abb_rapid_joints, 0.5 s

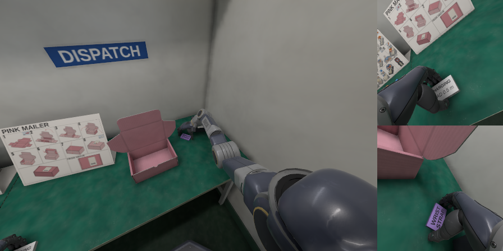R joints 17 62 -9 19 43 -63 -68, 692 -273 814, 1 1 -100, 74 67 1, 84, tips 15 -2 125, 21 97 126, 4 98 125, -13 98 122, -27 95 107. L joints 58 20 1 87 31 -85 -55, 386 508 815, 1 0 -100, -100 -1 -1, 53, tips 16 -17 124, 21 -83 125, 4 -87 125, -12 -88 122, -28 -90 109. Torso joints 585. Base. Camera 110 -34 1456, 69 -31 -65, -41 -91 0
T_ROB_R: MoveAbsJ [17.4,62.0,-9.2,19.4,43.2,-62.5,-67.8], vmax, fine, tool0;
T_ROB_R: g_MoveTo 84.4;
T_ROB_R: Set_thumb [14.9,-1.9,125.0];
T_ROB_R: Set_index [20.9,96.8,125.6];
T_ROB_R: Set_middle [4.2,98.2,125.2];
T_ROB_R: Set_ring [-12.8,98.0,121.8];
T_ROB_R: Set_little [-26.7,94.8,107.0];
T_ROB_L: MoveAbsJ [58.0,19.6,1.0,87.0,31.3,-85.2,-55.0], vmax, fine, tool0;
T_ROB_L: g_MoveTo 52.9;
T_ROB_L: Set_thumb [15.8,-16.7,124.2];
T_ROB_L: Set_index [21.1,-82.5,125.5];
T_ROB_L: Set_middle [3.6,-86.7,124.5];
T_ROB_L: Set_ring [-12.4,-88.3,121.8];
T_ROB_L: Set_little [-27.6,-90.0,108.9];
Set_torso [585.4];
Set_base [0.0,0.0,0.0];

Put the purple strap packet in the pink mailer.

T_ROB_R: MoveAbsJ [17.4,62.1,-9.1,18.9,43.3,-62.3,-68.1], vmax, fine, tool0;
T_ROB_R: g_MoveTo 51.6;
T_ROB_R: Set_thumb [15.9,23.2,125.1];
T_ROB_R: Set_index [21.0,81.6,126.5];
T_ROB_R: Set_middle [4.2,87.9,125.2];
T_ROB_R: Set_ring [-12.8,89.1,121.8];
T_ROB_R: Set_little [-27.6,90.7,108.5];
T_ROB_L: MoveAbsJ [58.0,19.6,1.0,86.9,31.3,-85.0,-55.0], vmax, fine, tool0;
T_ROB_L: g_MoveTo 29.8;
T_ROB_L: Set_thumb [17.0,-38.3,120.0];
T_ROB_L: Set_index [20.3,-66.1,123.6];
T_ROB_L: Set_middle [4.6,-73.0,123.9];
T_ROB_L: Set_ring [-12.5,-78.1,121.0];
T_ROB_L: Set_little [-27.4,-74.5,109.4];
